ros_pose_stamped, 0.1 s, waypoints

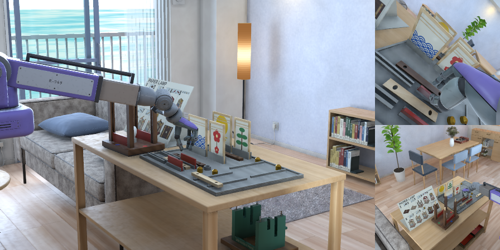R 717 -162 861, 0 0 -100, 100 2 0, 20, tips 15 30 122, 24 65 123, 6 65 123, -8 31 78, -18 32 70. Base. Camera -449 -1935 1399, 54 82 -21, 83 -55 -1
pose: {position: {x: 0.7170, y: -0.1620, z: 0.8611}, orientation: {x: -0.699, y: -0.715, z: -0.001, w: 0.000}}
gripper: {position: 0.0200}
thumb: {thumb_x: 0.0148, thumb_y: 0.0303, thumb_z: 0.1222}
index: {index_x: 0.0239, index_y: 0.0651, index_z: 0.1230}
middle: {middle_x: 0.0060, middle_y: 0.0655, middle_z: 0.1233}
ring: {ring_x: -0.0083, ring_y: 0.0313, ring_z: 0.0783}
little: {little_x: -0.0182, little_y: 0.0321, little_z: 0.0703}
base: {forward: 0.0000, left: 0.0000, turn_left: 0.000}

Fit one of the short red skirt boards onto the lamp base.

pose: {position: {x: 0.7177, y: -0.1618, z: 0.8385}, orientation: {x: -0.699, y: -0.715, z: -0.001, w: 0.000}}
gripper: {position: 0.0202}
thumb: {thumb_x: 0.0150, thumb_y: 0.0304, thumb_z: 0.1222}
index: {index_x: 0.0238, index_y: 0.0653, index_z: 0.1230}
middle: {middle_x: 0.0059, middle_y: 0.0655, middle_z: 0.1233}
ring: {ring_x: -0.0083, ring_y: 0.0313, ring_z: 0.0780}
little: {little_x: -0.0179, little_y: 0.0329, little_z: 0.0697}
base: {forward: -0.0002, left: 0.0004, turn_left: 0.000}
